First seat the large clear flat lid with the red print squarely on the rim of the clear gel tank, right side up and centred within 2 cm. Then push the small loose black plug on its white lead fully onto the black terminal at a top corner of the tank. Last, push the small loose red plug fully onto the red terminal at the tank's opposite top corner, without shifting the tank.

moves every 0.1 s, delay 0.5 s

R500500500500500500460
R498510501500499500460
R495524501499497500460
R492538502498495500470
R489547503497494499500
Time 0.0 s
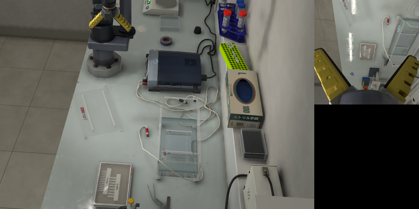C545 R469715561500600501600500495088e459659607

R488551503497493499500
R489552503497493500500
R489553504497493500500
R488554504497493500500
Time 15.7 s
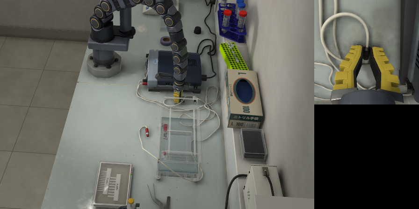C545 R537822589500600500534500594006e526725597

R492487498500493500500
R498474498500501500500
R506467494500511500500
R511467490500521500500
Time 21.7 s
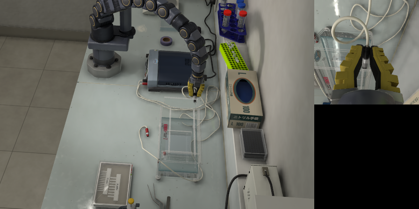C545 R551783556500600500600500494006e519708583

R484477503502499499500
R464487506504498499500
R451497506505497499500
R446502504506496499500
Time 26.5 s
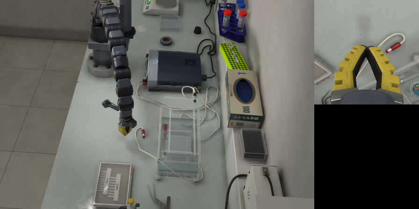C545 R483808525498599515560489579000e475723550

R515504510503519503500
R517504512504523504500
R519505513505525504500
R520505513505525505500
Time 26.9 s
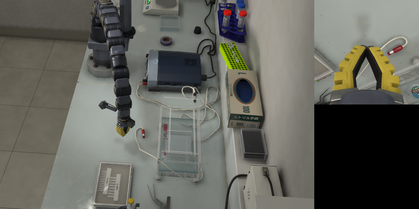C545 R483808525499599515562490578000e475723550

R519505512504525505500
R518504511504524505500
R516503510504521505500
R514503509503518505500
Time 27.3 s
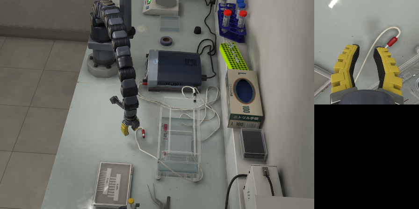C545 R490810530499598520584490553025e481725551

R511506508502514504500
R508508507502510502500
R504506504501505501500
hold
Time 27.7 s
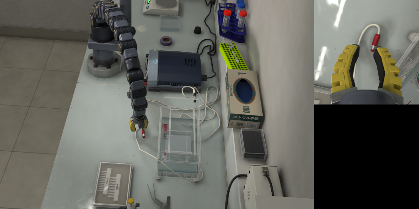C545 R497812535499596526597495523025e485727552

hold
hold
R500510502500497500500
R500519504500494500500
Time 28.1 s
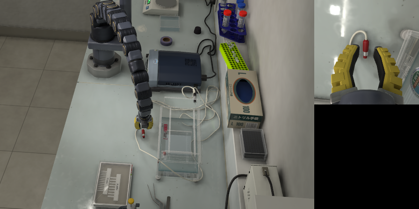C545 R501815538499595530600500504025e489730553

R500520504
R500515503500498500500
R500508502
hold
R500502501500500500496
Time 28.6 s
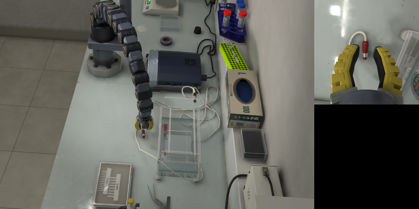C545 R501818539498595530600500507025e490733552

hold
hold
hold
hold
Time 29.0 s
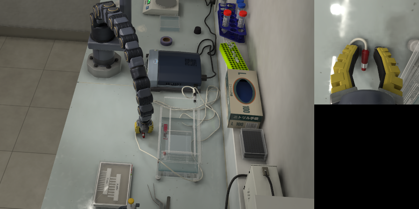C545 R501822540497595530599500510025e490736552

R500502501500500500490
R500502501500500500490
R502503501500500499482
hold
hold
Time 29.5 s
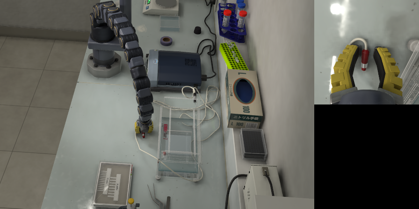C545 R501822540497596529599500510025e490736552

hold
hold
hold
R495496500500494499500
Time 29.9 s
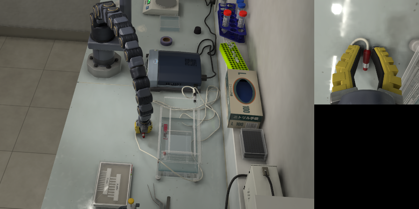C545 R500822540496596529599501510010e490736552

R487490498499487498500
R475490495497480497500
R466496494496474496500
R463499492495472496500
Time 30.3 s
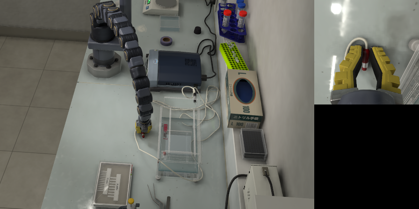C545 R501822540497596529599500510006e490736552

R463499490495471496500
R464499489495470497500
R465499487496470498500
R465500485496470498500
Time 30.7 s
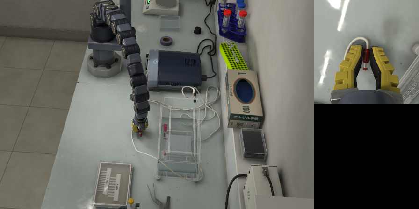C545 R495819539495596526596498528006e487732552

R466500483496470499500
R468499481497470500500
R469500479497470501500
R469500478497470501500
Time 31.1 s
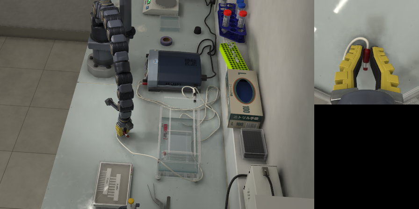C545 R477819534492599515571495570006e474728551

R470499476496470501500
R472499475496470502500
R473499474497470503500
R475499473498470504500
